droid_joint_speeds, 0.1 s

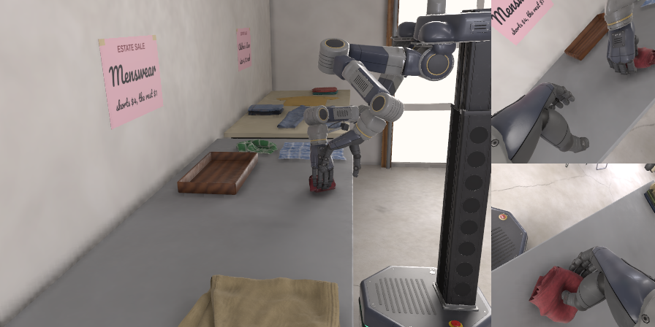R joints -36 42 -13 56 24 -88 -60, 410 145 807, 10 -32 -94, -28 90 -33, 40, tips 15 20 124, 21 75 125, 4 75 125, -12 75 122, -27 77 109. L joints 5 95 114 111 -58 -98 -140, 363 396 932, 8 -3 -100, -93 36 -8, 76, tips 15 -1 124, 21 -93 126, 4 -92 125, -13 -92 122, -27 -91 109. Torso joints 599. Base. Camera 422 1674 1357, 17 -94 -30, -99 -16 -5

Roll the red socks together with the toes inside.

[0.07, -0.12, 0.12, 0.10, 0.21, 0.12, -0.17, 0.56, 0.000, 0.000, 0.000, 0.000, 0.000, 0.000, 0.000, 0.000, 0.000, 0.000, 0.000, 0.000, 0.000, 0.000, 0.000, 0.00, 0.00, 0.00, 0.00, 0.00, 0.00, 0.00, 0.21, 0.000, 0.000, 0.000, 0.000, 0.000, 0.000, 0.000, 0.000, 0.000, 0.000, 0.000, 0.000, 0.000, 0.000, 0.000, 0.000, 0.000, 0.000, 0.00]
